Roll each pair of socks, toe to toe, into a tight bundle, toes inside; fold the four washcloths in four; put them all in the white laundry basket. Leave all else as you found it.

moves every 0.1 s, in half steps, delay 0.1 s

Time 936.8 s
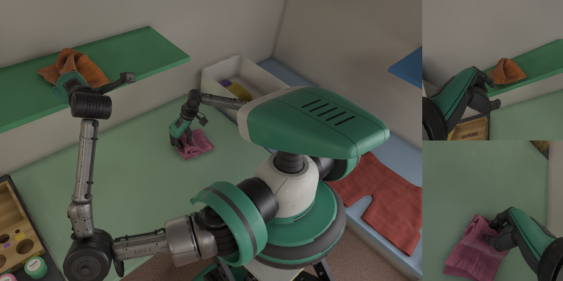C546 R495745477528595515417532455015t515534623i521563624m504565625r487562621l473563609e583695474 L428636412486586550566545441019t515477624i515429626m506456574r490460566l479461560e448674323

Ri500501501
Rt500498501r500499500
Rr500499500l500499500
R500498500t500501500i500499500m500499501
R501498501501500499500t500503499i500498499m500498500r500499500
Rt500505499i500497499r500499500l500499500
R503500500t501511497i500494499m500496499
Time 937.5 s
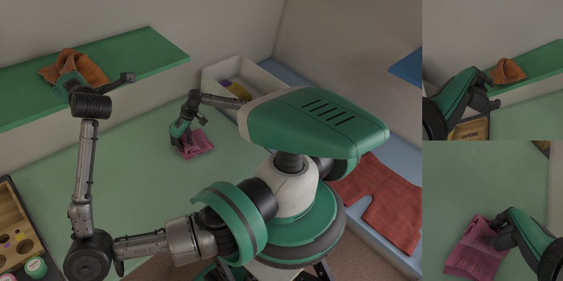C546 R495745477529594516417533455016t515532624i520563625m504564625r487559621l472561609e582694474 L428636412486586550566545441019t515477624i515429626m506456574r490460566l479461560e448674323

R504498502t501517494i500491497m500495498r500499500
R504498502501502499500t502516494i500491497m500495498r500499500l500499500
Rt501514495m500495499r500498500l500498500
R503500500500500497500i500492498m500496499
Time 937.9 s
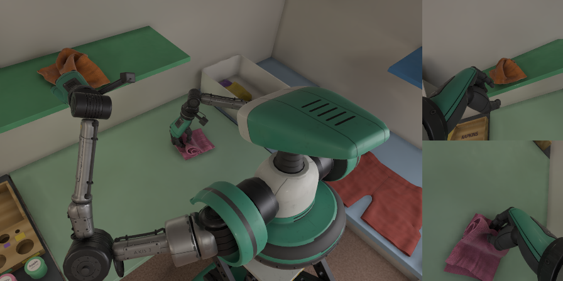C546 R495745477529594516417534456005t516539622i521559624m504560624r487558621l472560609e583694474 L428636412486586550566545441019t515477624i515429626m506456574r490460566l479461560e448674323

R503498500i500491498
Rt502514495m500496499r500499500l500499500
R501500501i499490497r500498500
Rt502515494m500495499l500499500
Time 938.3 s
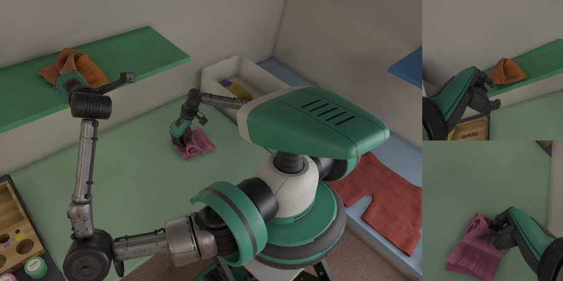C546 R496744477531594516417535456004t516540622i521559625m504559624r487557621l472558609e582694474 L428636412486586550566545441019t515477624i515429626m506456574r490460566l479461560e448674323

Ri499489497r500498500l500498500
hold
Rt502516494m501495498
Ri499489496r500499500l500499500
hold
Rt502517493i499488496m500494498r500499500
Rr500499500
R499498499l501499500
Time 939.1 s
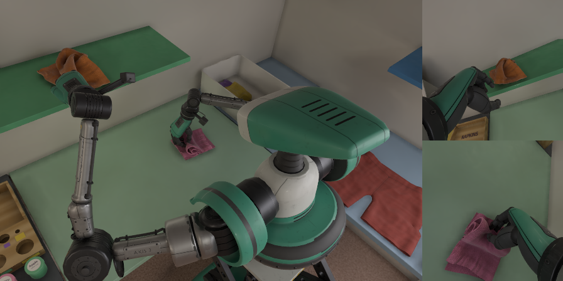C546 R496744478531594516417535456003t515540623i520558626m504557625r487554622l472555609e582694474 L428636412486586550566545441019t515477624i515429626m506456574r490460566l479461560e448674323

R494496497504500493500r500499500
R489492494508500488500t502518493
R486488491508498485500r500499500
R486488491509498483500
